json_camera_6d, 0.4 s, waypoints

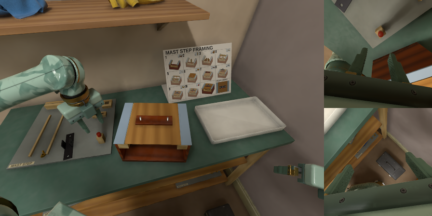R 412 205 421, 14 34 93, 94 25 -23, 110. L -239 58 496, 1 69 72, 65 -55 52, 44. Base. Head 20 46. Camera 549, 0 -69 -72
{"right": {"position": [0.412, 0.205, 0.421], "rotation": [0.310, -0.907, 0.286, 0.941, 0.249, -0.231], "gripper": 0.110}, "left": {"position": [-0.239, 0.058, 0.496], "rotation": [-0.760, -0.468, 0.451, 0.650, -0.553, 0.521], "gripper": 0.044}, "base": [0.000, 0.000, 0.000], "head": [0.348, 0.803]}

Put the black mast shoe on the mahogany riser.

{"right": {"position": [0.412, 0.205, 0.421], "rotation": [0.310, -0.907, 0.286, 0.941, 0.248, -0.232], "gripper": 0.110}, "left": {"position": [-0.382, 0.108, 0.546], "rotation": [-0.363, -0.678, 0.640, 0.932, -0.262, 0.251], "gripper": 0.044}, "base": [0.000, 0.000, 0.000], "head": [0.347, 0.803]}
